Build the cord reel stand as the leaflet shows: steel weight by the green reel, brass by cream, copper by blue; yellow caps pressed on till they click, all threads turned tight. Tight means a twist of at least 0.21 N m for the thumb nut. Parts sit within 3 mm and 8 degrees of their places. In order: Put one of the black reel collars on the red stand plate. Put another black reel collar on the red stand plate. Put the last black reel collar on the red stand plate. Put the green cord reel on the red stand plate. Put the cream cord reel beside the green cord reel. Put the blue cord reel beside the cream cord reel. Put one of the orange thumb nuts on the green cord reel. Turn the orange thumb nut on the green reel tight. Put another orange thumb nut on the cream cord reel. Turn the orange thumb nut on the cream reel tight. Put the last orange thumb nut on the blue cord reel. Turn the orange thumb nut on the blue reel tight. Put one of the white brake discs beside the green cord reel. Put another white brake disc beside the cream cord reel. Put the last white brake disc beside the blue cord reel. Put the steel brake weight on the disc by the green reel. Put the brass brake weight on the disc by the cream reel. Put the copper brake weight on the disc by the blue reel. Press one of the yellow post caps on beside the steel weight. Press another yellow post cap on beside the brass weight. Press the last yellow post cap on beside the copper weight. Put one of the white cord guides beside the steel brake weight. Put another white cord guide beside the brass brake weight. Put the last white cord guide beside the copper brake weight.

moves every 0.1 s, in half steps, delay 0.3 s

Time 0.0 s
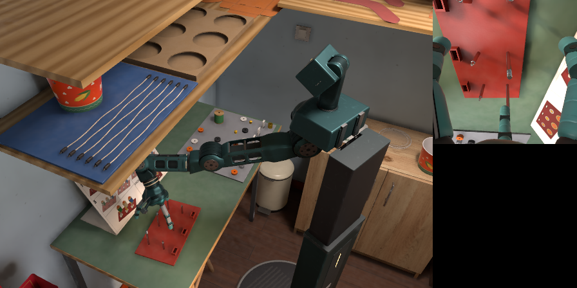C542 R440811494500600500434500575148t500416653i573542653m427542653e494745507

hold
R500494500e500496500
R500482500e500482500
R500466500e500466500
R500452500e503464500
R503448500e500458500
R503450500e498452499
R500452500e498450499
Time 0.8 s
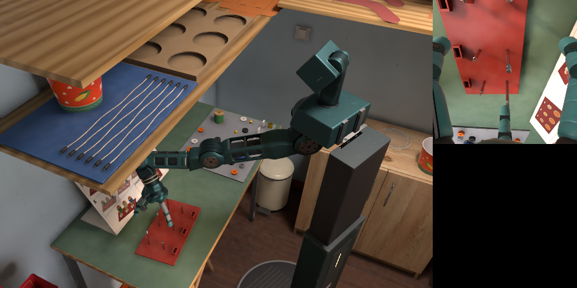C542 R440806494500600500434500575148t500416653i573542653m427542653e494741507

R500454500e500454500
R500458500e500458500
R502468501e500460500
R502484501e500472500
hold
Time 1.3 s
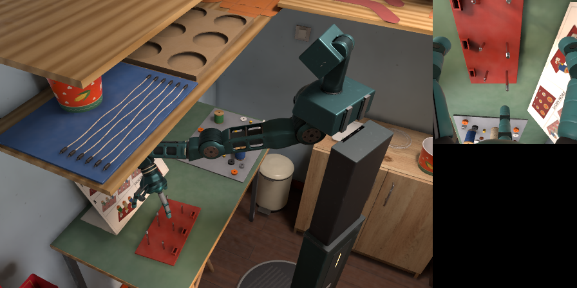C542 R440793494500600500434500575148t500416653i573542653m427542653e494729507

hold
hold
hold
R496500502499494504500t500502500i499499500m501499500
R489502505499486509500t500507500i494497500m506497500
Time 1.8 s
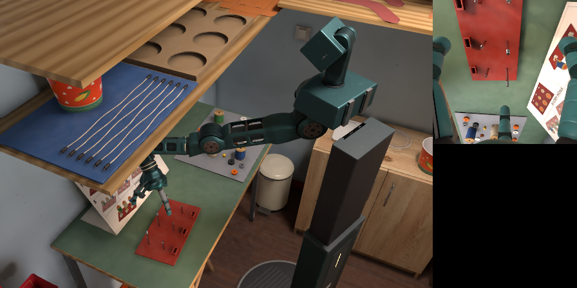C542 R440790494500600500434500575148t500416653i573542653m427542653e494723507

R483506513499478514500t500512500i490494500m510494500
R476506520499472519500t500511500i490494500m510494500
R476508527498468520500t500508500i491495500m509495500
R475506534499468522500t500505500i491495500m509495500
R477508542499468522500t500504500i491495500m509495500
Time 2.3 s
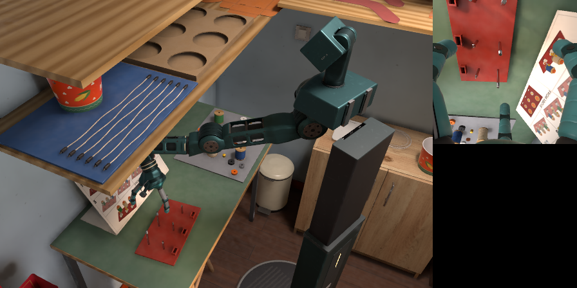C542 R437791496492600499426495567133t500426653i565537653m435537653e494723507

R478508548500468520500t500506500i491495500m509495500
R479506556500468520500t500507500i491495500m509495500
R483508564500468520500t500508500i490494500m510494500
R489510573503468520500t500508500i490494500m510494500
R494510580505468521500t500508500i490494500m510494500
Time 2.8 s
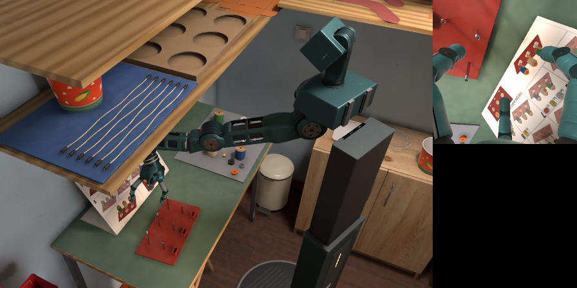C542 R431793505476597493413481545108t500434653i552530653m448530653e495725512

R501512587506468519500t500508500i490494500m510494500
R507512593507468517500t500508500i491495500m509495500
R515512599508468516500t500510500i495497500m505497500
R527514603509468514500t500512500i497498500m503498500
R535514602509468511500t500501499i497498499m503498499
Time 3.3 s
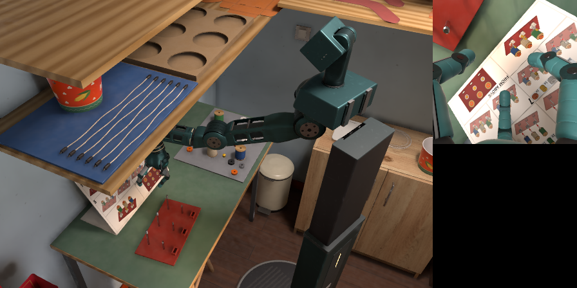C542 R428795527461591485408463514074t500448653i536521653m464521653e498732522

R543514598510470510500t500506498i489494497m511494497
R551514593513472509500t500503500i499500500m500500499
R559516589513472507500m498501501
R565516584514474505500t500500501i503502501m497502501
R572516579513474502500t500502500i503501500m498501501
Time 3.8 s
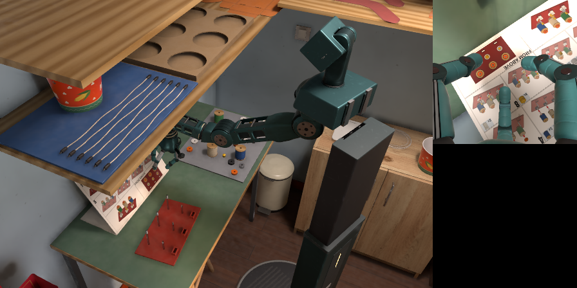C542 R437799554456587480414452484053t500459652i527516651m473516651e507741535

R579516572516474499500
R584514565517474497500
R590514557515476496500
R594512551515476493500
R598512541516474492500
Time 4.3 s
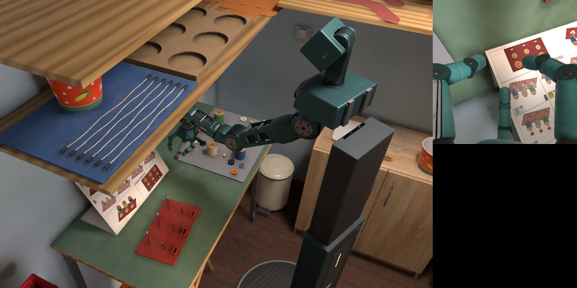C542 R456803575458589481422454457057t500462652i532518652m469518653e519753543

R601510534514474491500
R603508525514476488500
R604506516515476486500
R607502506516476484500
R606498497514476483500
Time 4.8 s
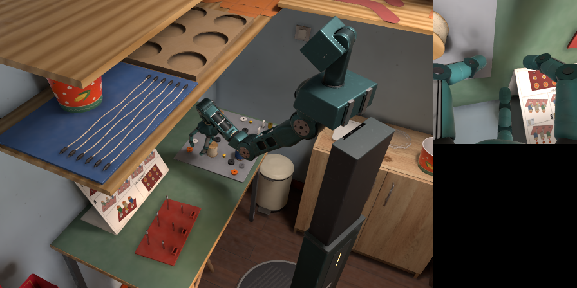C542 R482806587468593484432466435057t500463652i532518652m469518653e534766543

R604496489513476482500
R603492480513476482500
R601488472514476481500
R596484466512476479500
R578484470510482483500
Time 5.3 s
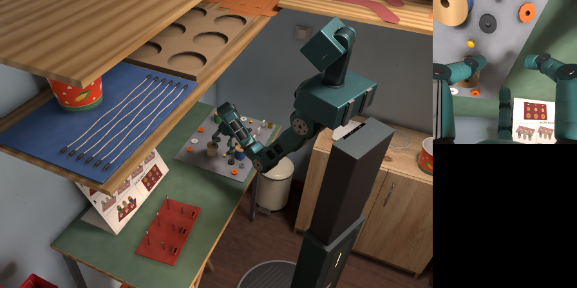C542 R511806587485598492446485418057t500463652i532518652m469518653e549776536

R554488477507488487500
R527494487503494492500
hold
hold
R499500502
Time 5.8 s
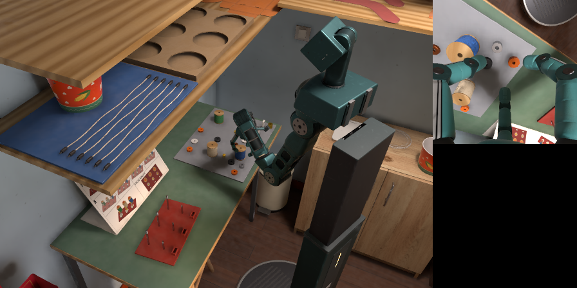C542 R532802580499600500459500409057t500463652i532518652m469518653e560783524

B501500500
B509500500
B524500500
B539500500
B549500501
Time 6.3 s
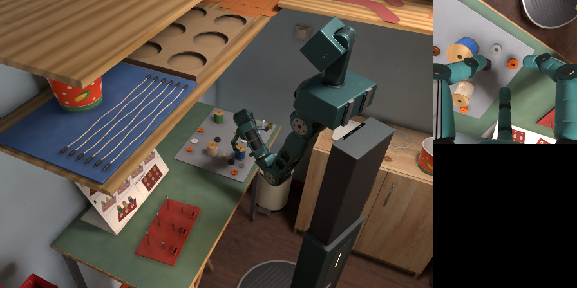C542 R533802580500600500459500409057t500463652i532518652m469518653e561783524

B553500501
B549500501
B539500500
B524500500
hold
